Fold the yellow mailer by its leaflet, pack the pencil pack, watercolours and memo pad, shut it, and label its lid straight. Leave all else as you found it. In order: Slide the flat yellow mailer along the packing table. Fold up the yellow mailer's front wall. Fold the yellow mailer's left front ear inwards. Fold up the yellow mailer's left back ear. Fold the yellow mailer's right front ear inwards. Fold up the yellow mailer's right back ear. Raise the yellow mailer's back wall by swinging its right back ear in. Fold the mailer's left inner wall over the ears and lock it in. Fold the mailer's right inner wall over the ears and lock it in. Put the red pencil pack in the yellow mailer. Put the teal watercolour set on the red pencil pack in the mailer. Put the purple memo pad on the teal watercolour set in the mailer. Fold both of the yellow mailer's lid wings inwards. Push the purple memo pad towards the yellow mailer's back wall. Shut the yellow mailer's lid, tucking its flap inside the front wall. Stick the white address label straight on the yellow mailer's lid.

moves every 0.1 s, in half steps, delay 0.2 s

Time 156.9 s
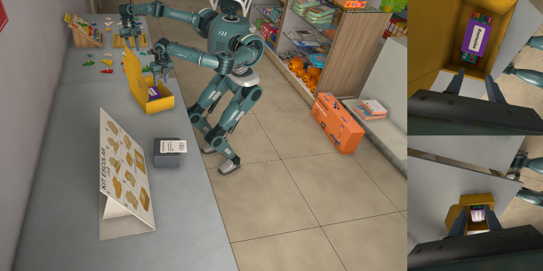C541 R414693644517594470579505562040e440660727 L461707585492599513582499557043e535660560

R458496467486516492500 L508464410516492507500
R477498484492510498500 L498466409516494507500
R492500493 L488472412514498508500
L463476429514508517500
R500500500500500500500 L442484448511516523500
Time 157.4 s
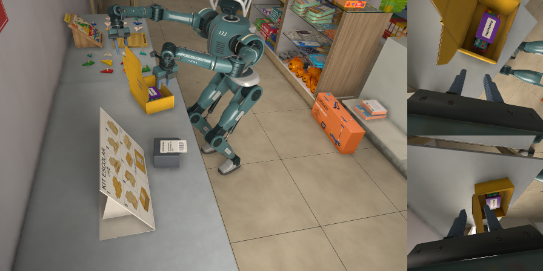C541 R403692634518588456586507550040e440662714 L465697562484595527579495562041e547660554

L441492465507518524500
L451496480505516520500
L472498491503510512500
hold
hold
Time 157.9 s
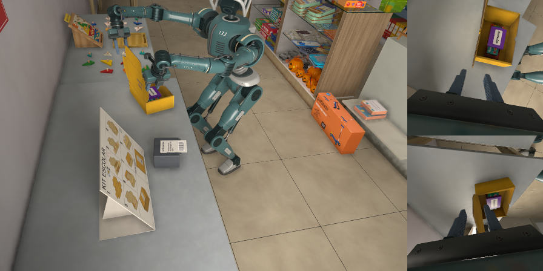C541 R403692634518588456586507550040e440662714 L453693551472588538586506551041e536662559

hold
R502506492 L495506507
R504514484 L490514515
R507522473 L484522523
R507526468 L479526528e495506503
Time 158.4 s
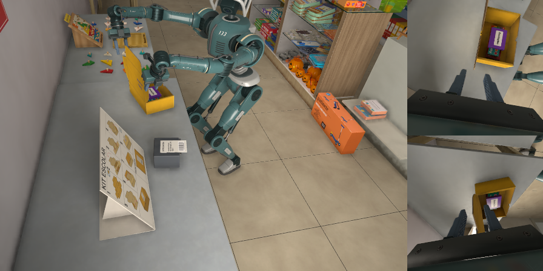C541 R403692633518588456586507550040e440662714 L451694552471588538586507550041e534662560

R508524470 L483524526
R504518479 L488516519
R503508489 L494510510
hold
L500500500
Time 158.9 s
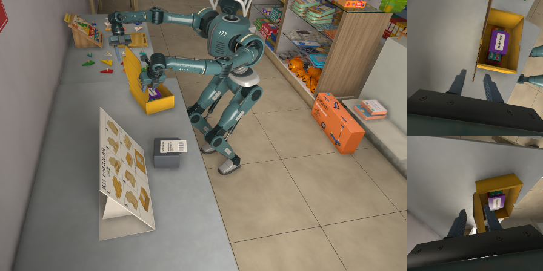C541 R405698626518588456586507550040e440664709 L447700558471588538586507550041e533664561

hold
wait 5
R501500502500500500460 L503500501500500500460
R505500504 L506498503
R507500505 L509498504
R509500504 L508498502
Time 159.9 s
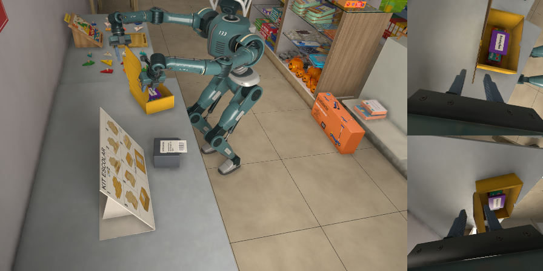C541 R405698626518588456586507550040e440664709 L447700558471588538586507550037e533664560

hold
L501500502
hold
hold
R503500501500508500500 L502500503500492500500
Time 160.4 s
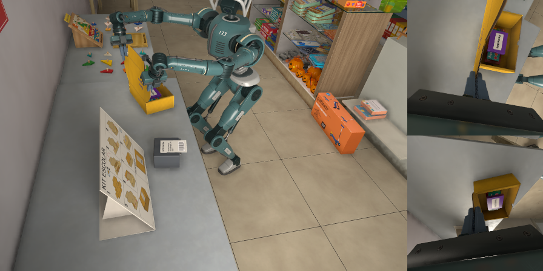C541 R407698627518588456586507550002e440665711 L449699558471588538586507551002e535665559

R506500503498516501500 L506500506501482502500
R512500505498526501500 L509500508501474502500
R516500504497534499500 L512500509501466502500
R518500503497538499500 L513500511502462503500
R518500503497538499500 L512500514502462503500e549490481
